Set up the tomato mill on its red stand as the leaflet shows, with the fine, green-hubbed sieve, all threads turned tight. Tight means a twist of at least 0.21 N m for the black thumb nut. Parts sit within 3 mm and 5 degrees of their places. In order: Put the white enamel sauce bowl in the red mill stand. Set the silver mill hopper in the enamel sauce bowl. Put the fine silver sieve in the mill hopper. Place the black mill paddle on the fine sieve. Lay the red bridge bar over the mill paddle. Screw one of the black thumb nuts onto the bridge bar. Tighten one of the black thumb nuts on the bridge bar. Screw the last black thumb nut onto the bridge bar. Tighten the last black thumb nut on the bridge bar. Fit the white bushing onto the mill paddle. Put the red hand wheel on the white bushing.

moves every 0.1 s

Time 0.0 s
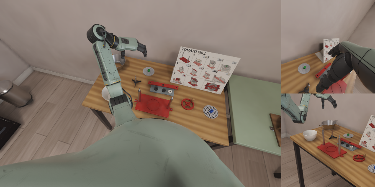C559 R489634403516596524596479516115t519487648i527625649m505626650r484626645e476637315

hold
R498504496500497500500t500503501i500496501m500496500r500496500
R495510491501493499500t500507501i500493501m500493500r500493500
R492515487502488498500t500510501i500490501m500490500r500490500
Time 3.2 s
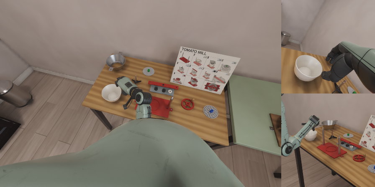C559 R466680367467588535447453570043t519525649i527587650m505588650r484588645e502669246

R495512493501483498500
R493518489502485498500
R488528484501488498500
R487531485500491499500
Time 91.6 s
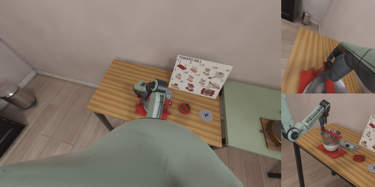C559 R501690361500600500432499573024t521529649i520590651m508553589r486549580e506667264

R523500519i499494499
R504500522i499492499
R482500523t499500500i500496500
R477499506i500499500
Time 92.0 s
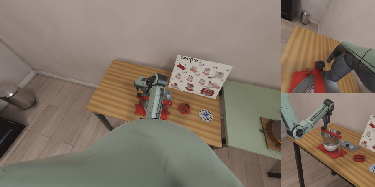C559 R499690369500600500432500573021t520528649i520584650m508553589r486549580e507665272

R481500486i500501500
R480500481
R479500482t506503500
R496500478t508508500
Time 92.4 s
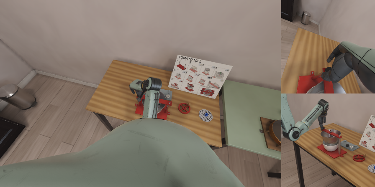C559 R492690361500600500432500573024t519526649i520584650m508553589r486549580e504667266

R516500477t505507499
R521501494t501502500
R519500514t499499500
R522500520t498498500
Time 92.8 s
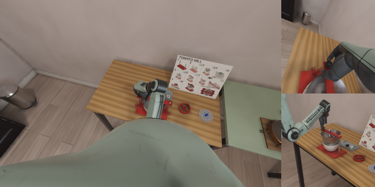C559 R501690361500600500432499573023t521529649i520590651m508553589r486549580e506667264

R523500518i499494499
R504500521i499491499
R483499524i500496500
R477499507i500499500
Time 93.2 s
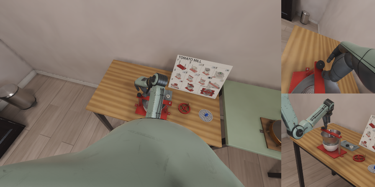C559 R500690369500600500432500573021t520528648i520583650m508553589r486549580e507665273

R481500486i500501500
R480500481
R478500482t506503500
R495500477t510507500
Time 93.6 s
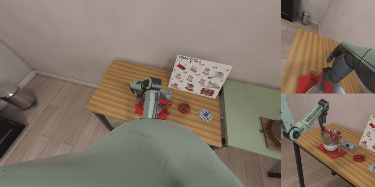C559 R492690361500600500432500573024t518525649i520584650m508553589r486549580e504667266

R515500475t507508500
R521501493t501502500
R519501514t499500500
R522500520t498499500
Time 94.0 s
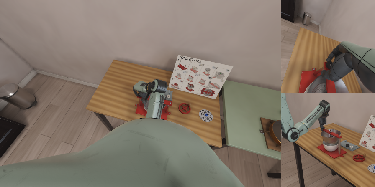C559 R500690360499600500431499572022t521529649i523587651m508553589r486549580e507667264

R525500519i498499500
R510500513
R486500502i499492499
R481499497i499498500
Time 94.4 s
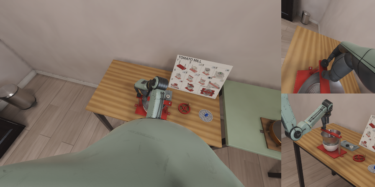C559 R499690363500600500432500573021t520528649i520584650m508553589r486549580e506666267

R489500498
hold
hold
R502500501
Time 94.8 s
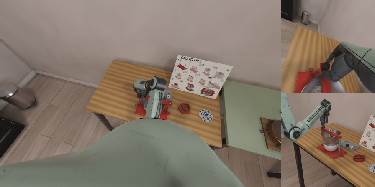C559 R499690363500600500432500573021t520528649i520584650m508553589r486549580e506666267

hold
Rt500503500i501495500
Rt500504500i501494500
Rt500504500i501493500
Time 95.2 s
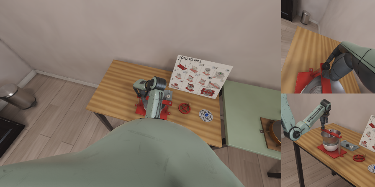C559 R499690363500600500432500573016t520531649i521580650m508553589r486549580e507666267

Rt499504500i500494500
Rt499504500i500498500
Rt500504499i501494498
Rt501513496i503484495m500500497r500500497
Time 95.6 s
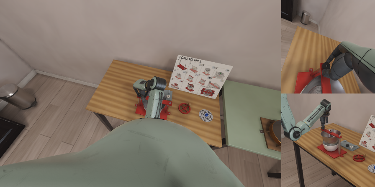C559 R499690363500600500432500573013t520533649i521578650m508553589r486549580e506666267

Rt502521493i504475491m500500496r500500496
R501500500500508500500t502524493i504474491
R500499499500522500500t502524493m500500496r500500497
R500499499500532500500m500500496r500500497
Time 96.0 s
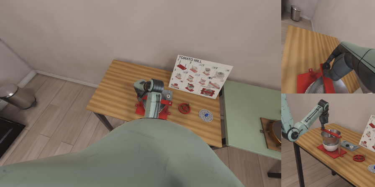C559 R498690363500600499450500586011t516534648i521576650m508553584r486549575e505667263

R501499500500536500500m500500496r500500497
R502499500501536499500t509524493m500500496r500501497
R503499500501535499500t513524493m500500496r500501497
R503499500501528500500
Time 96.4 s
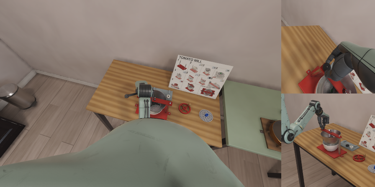C559 R499690363500600500499500600010t510534647i522575650m508553579r486550571e503668255

R503499499501515500500t516524493m500500497r500501497
R502499499500505499500
Rt518525493i502477492m500501498r500501498
hold
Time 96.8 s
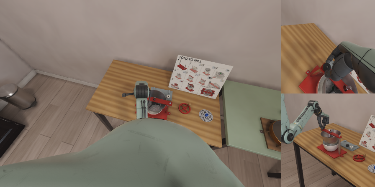C559 R498690363500600500505500600011t510534648i522575650m508553576r486551568e502668254

R501500499500500500500t520525493r500501499
hold
Rt521526492i503478492
hold
Rt512517496i501485495
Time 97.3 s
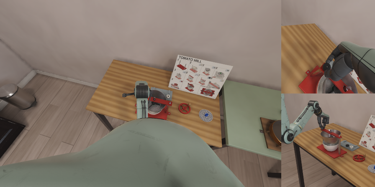C559 R498690363500600500504500600011t512534648i522575650m508554576r486552568e502668254

Rt503504499i500496499
Rt499499500i499500500
Ri499501500
Rt501499500
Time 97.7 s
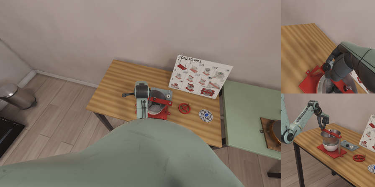C559 R498690363500600500505500600014t510532648i521578650m508554576r486552568e502668254

R501500500i500500499
Rt501496500i500502499
Rt505493500i499508499m500499505r500498504
Rt507491501i498512500m500498508r500499506
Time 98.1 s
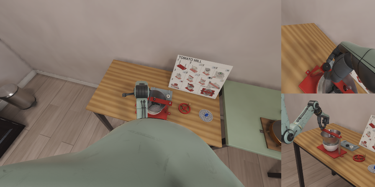C559 R498690363500600500505500600021t513527648i521583649m508553579r486550570e502668254

Rt506495501i498508500m500498509r500499506
Rt504498501m499500507r500499507
Rt503501500i500499500m499501505
Rt502501500m500500503r500499505
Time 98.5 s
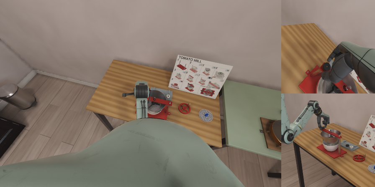C559 R498690363500600500505500600027t519524648i519589650m508552587r486549578e502668254

Rm500500503
hold
hold
R501487499500502500500t501497500i500503500
R502475500t501493500i500506500
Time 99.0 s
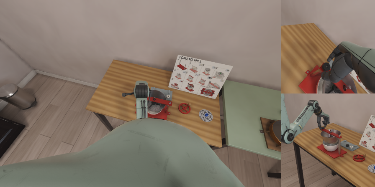C559 R498690363500600500506500600026t519524648i520588650m508552590r486549580e502668255

R506474505501499500500t500494500
R511480512502497500500
R521489523505496501500
R531499532509494501500i500501500
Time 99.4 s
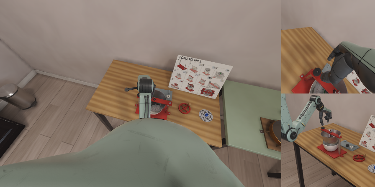C559 R504679369499600505503495600035t519518649i520594650m508552590r486549580e503667262

R538505535510493500500
R541508533510493499500
R545509526508492498500
R549510518506492497500
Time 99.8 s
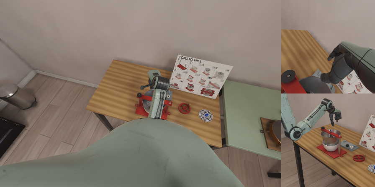C559 R522682383499598517491483598036t519518648i520594650m508552590r486549580e508666268

R550513510503493498500
R548517505501493498500
R540527503498493499500
R530539502495493500500
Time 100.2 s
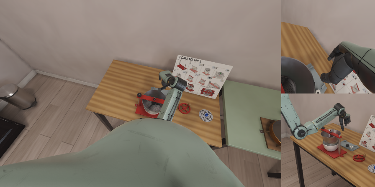C559 R542691386498598518479482596036t519518648i520594650m508552590r486549580e516663274

R521544502492493501500
R514544502490493503500
R508542502490493504500
R505542501491495503500
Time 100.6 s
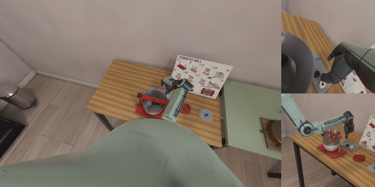C559 R549711386492600504468494595036t519518648i520594650m508552590r486549580e524659283

R504539501493496502500
R502532501496497501500
R501522500
R500511499500500500500
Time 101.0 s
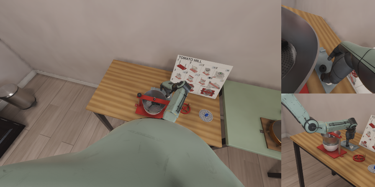C559 R550725386490599496464500593036t519518648i520594650m508552590r486549580e528655289

R500502500
hold
hold
R499508500t500503500i500498500
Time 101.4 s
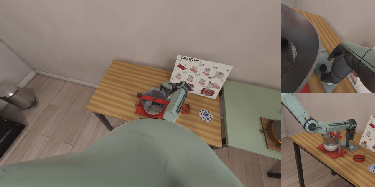C559 R550726386489599496464500593036t519518648i520594650m508552590r486549580e528655289

R498515501t500505500i500495500
R498516501t500505500
R500513500t500504500i500496500
R500508499t500504500i500496500
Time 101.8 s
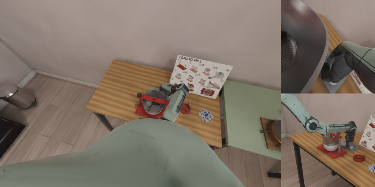C559 R549732386489599496464500593029t519523649i520590650m508552590r486549580e529654291

Ri500496500
Rt500504500i500496500
Rt500504500i500496500
Rt500504500i500496500
Rt500504500i500496500
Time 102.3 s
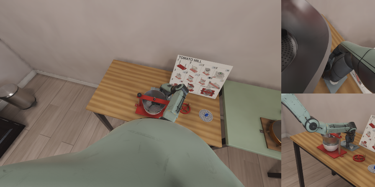C559 R549733386490599496464500593022t519527649i520585650m508552590r486549580e529654291

Rt500504500i500496500
Rt500505500i500496500
Rt500505500i500496500
Rt500505500i500496500
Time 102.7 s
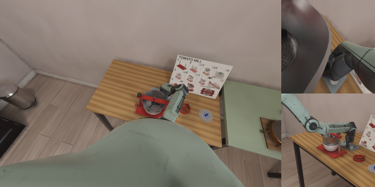C559 R549733386490599496464500593016t519531649i520580650m508552590r486549580e529654291

Rt500505500i500495500
R500499500t500502499i500498499
R500493500t501507498i501494498m500500498r500500498
R500484500t501511497i502490497m500499496r500500496
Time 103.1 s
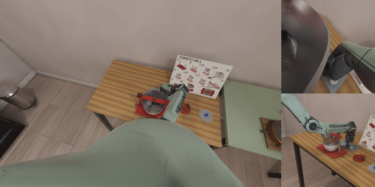C559 R549732386490599496464500593014t519533649i520579650m508552589r486549579e528655290

R500476500t501513497i502488497
R500470500m500500496r500500496
R500467500m500500496r500500497
R500468500m500500496r500500497
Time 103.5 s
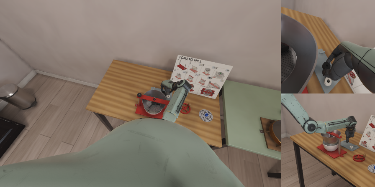C559 R549719386490599496465500593012t520534648i521578650m508552584r486549574e527656288

R500474500m500500496r500501497
R500482501
R500491500m500500496r500501497
R500497500
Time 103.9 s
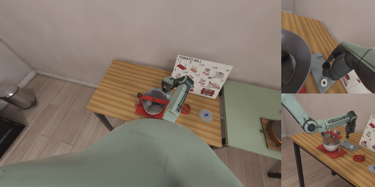C559 R550710386490599496464500593012t520534648i521578650m508552580r486550571e527656288

Rm500501497r500501497
hold
R500498500
R500488497501500500500m500502499r500501499
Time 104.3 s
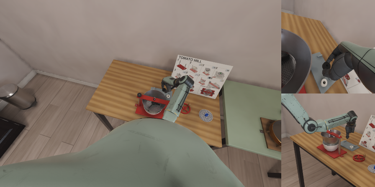C559 R549710386490599496464500593012t520534648i521578650m508553577r486551568e527656288

R500477493503501499500
R500471485506502498500
R501468477508502497500
R502468469508503498500
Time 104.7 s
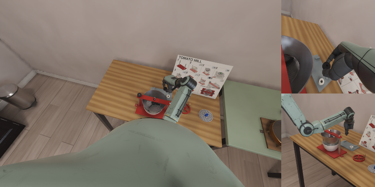C559 R550698380493600505467493594013t520534648i521578650m508554576r486552568e523660280

R503471463506504498500
R503475459502504499500
R504477458498504501500
R504480460493504504500
